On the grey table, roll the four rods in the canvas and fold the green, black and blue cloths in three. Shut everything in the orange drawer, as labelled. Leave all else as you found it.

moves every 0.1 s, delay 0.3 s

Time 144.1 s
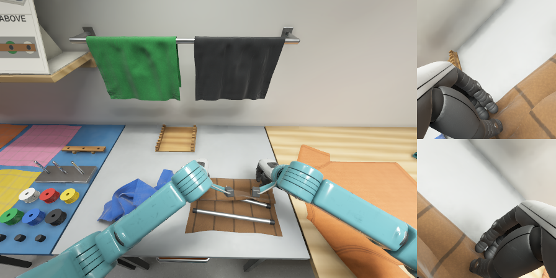C545 R546624321500600503501497600010t515534625i521558625m504559625e607589256 L495624322500600503499503400009t515465624i521441626m504440625e436605263 E500545

R500501509e499497506 L500501509t501495499i500504499m500501500
R500502509 L500501510t501494498i499506499m500502500
R500502509 L500501510
R500502509t500499500 L500501509i500502500
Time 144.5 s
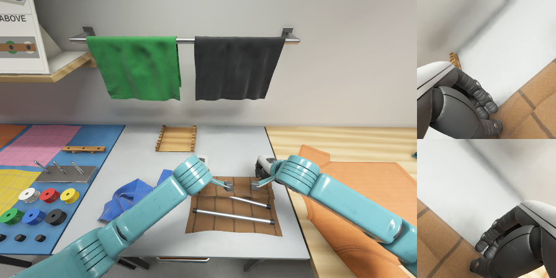C545 R546623325500600502501498600010t515535625i521560625m504559625e606589258 L496624326500600503499503400009t515465624i521442625m504440625e437604264 E500545

R500500509 L500501509t499500500
R500499510 L500500509t499502501i500499500
R500500510 L500500509
R500500509 L500500510t500503501i500498501
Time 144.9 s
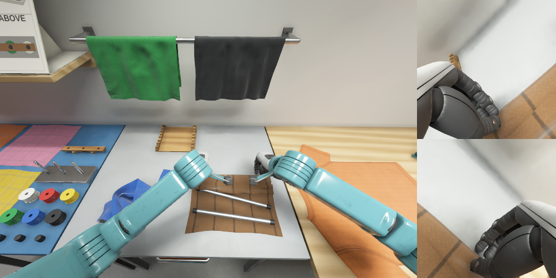C545 R546624329500600502501498600010t515535625i521560625m504559625e605588261 L495624330500600503499503400000t516460622i521446624m504442625e438603266 E500545

R500500509 L500500509t500505502i500495502m500498501
R501500509 L500500508t500506502i500495501
L500501505t500506501
hold
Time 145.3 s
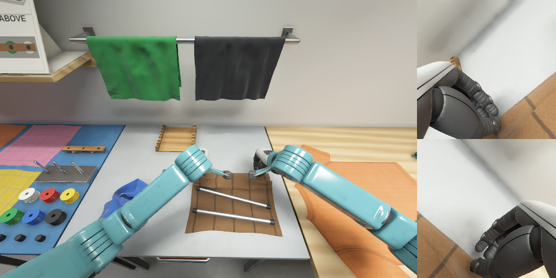C545 R546624333500600502501498600010t515534624i521560625m504559625e603588263 L496624334500600503499503400004t515462623i521445625m504442625e438601268 E500545

hold
R500500500 L500500500
hold
Lt500501501
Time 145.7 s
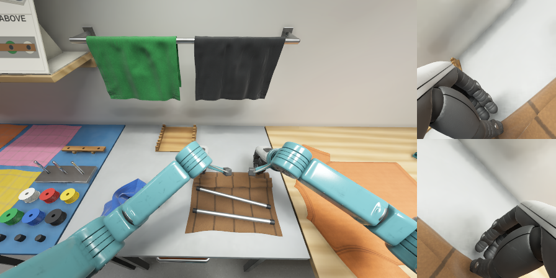C545 R546623335500600502501498600010t515534625i521560625m504559625e603588264 L496623335500600503499503400011t515467624i521440625m504441626e439601269 E500545

Lt500500501
Rt501500499
Lt500499500
hold
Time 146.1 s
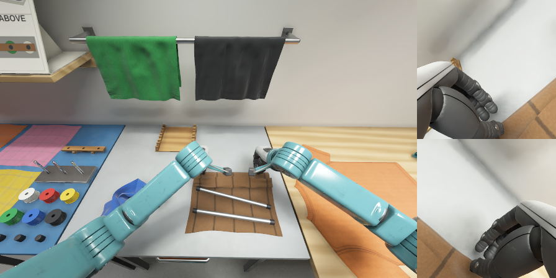C545 R546623335500600502501498600010t515534625i521560625m504559625e603588264 L496623335500600503499503400013t515468625i521440625m504441626e439600269 E500545

Lt500499499
Rt499500501 Lt500499499
Lt500499499
Lt500499500
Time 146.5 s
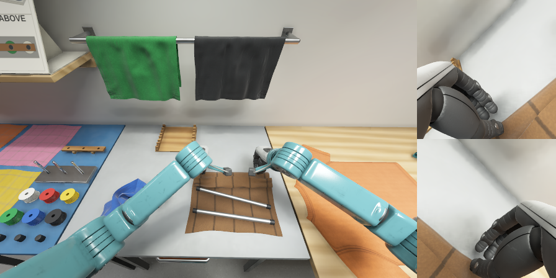C545 R546623335500600502501498600010t516534624i521560625m504559625e603588264 L496623335500600503499503400012t515467625i521440625m504441626e439600269 E500545

hold
hold
R500495500 L500495499
R500490498 L500490497
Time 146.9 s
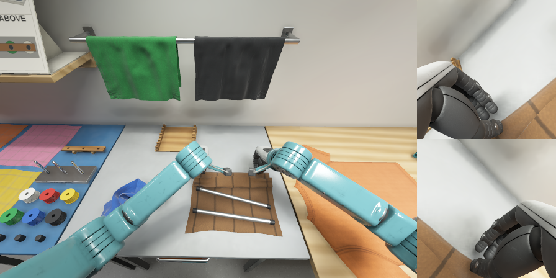C545 R546623335500600502501498600010t515534625i521560625m504559625e603588264 L496623335500600503499503400010t515466624i521440625m504441626e439601269 E500545

R500491490 L500491490
R500496481 L500496482
R500499477 L500499477499500500500
R500500478 L500501477
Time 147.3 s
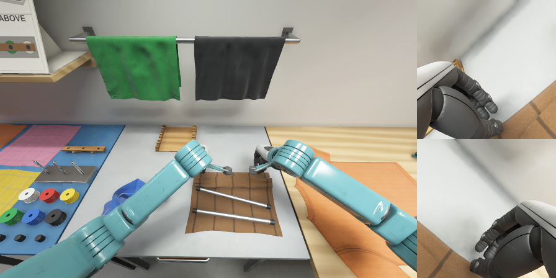C545 R546621334500600503501497600010t515534625i521560626m504559625e603587264 L496621334500600503499503400010t515466624i521440625m504441626e439600269 E500545

R500504485 L500504485
R500507493 L500507493
R500509498 L500508498
R500509500 L500508500
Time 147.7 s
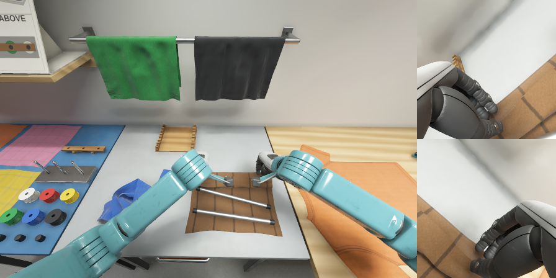C545 R546620325500600503502497600010t515534625i521560625m504559625e606588260 L495621325500600502499502400010t515465624i521440625m504441626e438603265 E500545

R500505503 L500505504
R500501507 L500502507
R500500510 L500500509
R500500510 L501500509
